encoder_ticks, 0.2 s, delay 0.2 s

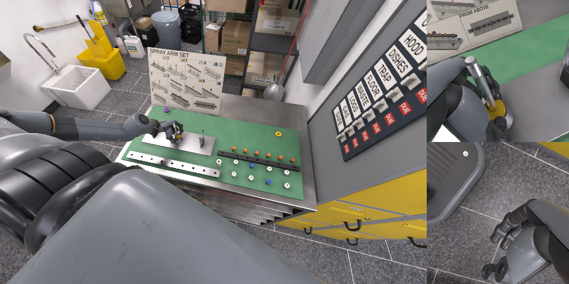R joints -38 12 -8 78 11 -55 -5, 14 -338 642, -78 0 -62, 62 1 -78, 32, tips 17 23 124, 26 71 125, 6 71 124, -15 71 121. L joints -27 87 -26 102 -42 3 152, 397 403 925, 3 -40 -92, -96 -27 8, 11, tips 18 -26 108, 25 -64 109, 6 -44 65, -13 -42 58. Torso joints 818. Base. Head 31 57. Camera 111 34 1559, 46 28 -84, 51 -86 0
1621,2187,1953,2936,2174,1421,1989,32,17,23,124,26,71,125,6,71,124,-15,71,121,1738,3041,1756,3203,1567,2084,3781,11,18,-26,108,25,-64,109,6,-44,65,-13,-42,58,818,0,0,2048,2395,2700

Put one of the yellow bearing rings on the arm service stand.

1621,2187,1953,2937,2173,1421,1989,31,17,23,124,26,71,124,6,70,125,-15,71,121,1736,3036,1759,3196,1568,2088,3775,16,18,-22,108,26,-66,110,6,-44,65,-13,-41,59,818,0,0,2048,2395,2700
